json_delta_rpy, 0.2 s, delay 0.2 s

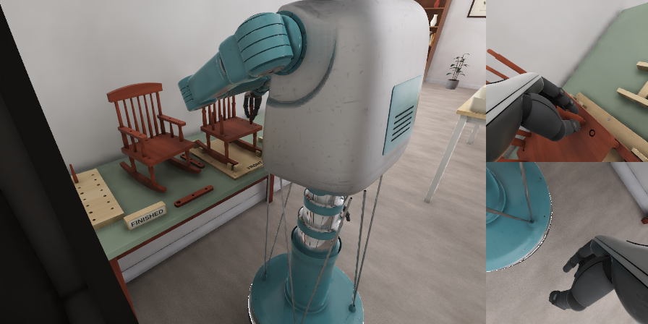R 36 -299 458, -66 -6 -75, 74 7 -67, 24, tips 15 19 124, 16 74 126, 6 43 74. L 426 -96 899, 8 0 -100, -96 26 -8, 7, tips 15 -35 124, 25 -57 125, 6 -57 125. Base. Camera -308 646 1260, 63 -60 -49, -69 -73 0

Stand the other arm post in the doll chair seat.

{"right": {"grip": 0.26}, "left": {"position": {"x": 0.9, "y": -0.3, "z": -0.6}, "rotation": {"roll": 0.1, "pitch": 1.1, "yaw": 0.0}, "grip": 0.00}}
